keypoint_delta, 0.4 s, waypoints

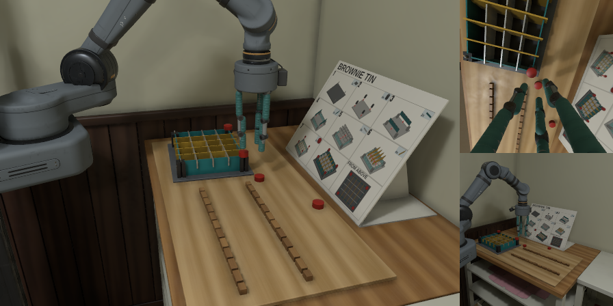R 60 365 882, 0 100 0, 38 1 92, 40. Base. Camera 470, 0 41 91, 100 0 0

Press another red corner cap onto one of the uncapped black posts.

R516546483495501499503500505
